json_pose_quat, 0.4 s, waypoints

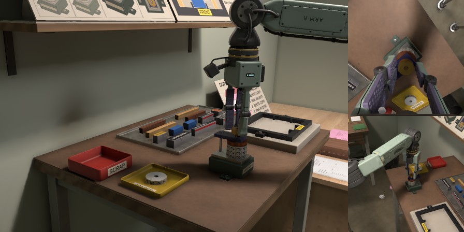R 619 -150 116, 0 0 -100, -79 62 0, 35. Camera 260 530 348, 60 -75 -27, -78 -63 1
{"arm": {"position": [0.619, -0.150, 0.116], "rotation": [0.001, 0.438, -0.899, 0.000], "gripper": 0.035}}

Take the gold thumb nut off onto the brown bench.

{"arm": {"rotation": [0.001, 0.036, -0.999, 0.000]}}
